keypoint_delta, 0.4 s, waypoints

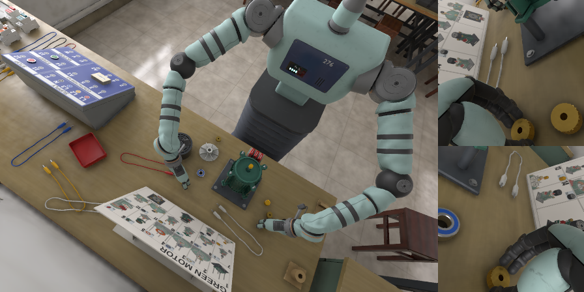R -24 858 255, 0 100 0, 50 0 -87, 24, tips 12 21 104, 20 57 105, 5 58 105. L 319 861 82, 0 100 -1, 100 0 -7, 24, tips 14 -21 104, 20 -58 105, 6 -57 105. Base. Camera 1659, 13 89 44, 99 -15 0

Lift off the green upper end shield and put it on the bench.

R523378506456500509543501491t501481500i500519500m500519500 L495413508537499504461499495t499519500i500481500m500480501
